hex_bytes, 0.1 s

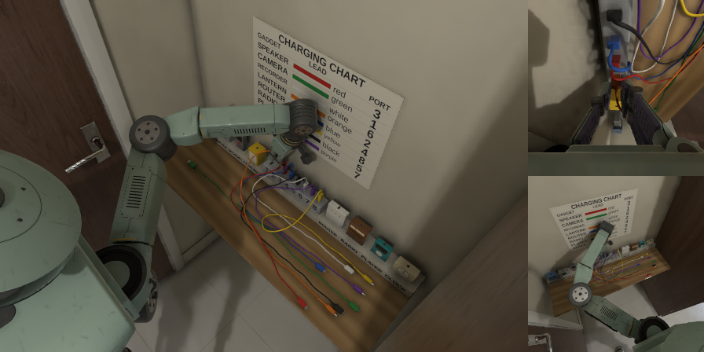R 50 844 735, -20 93 30, -73 7 -68, 15. Base. Camera 960, 1 79 62, 100 -1 0

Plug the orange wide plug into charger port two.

801803813800800800F33800800800
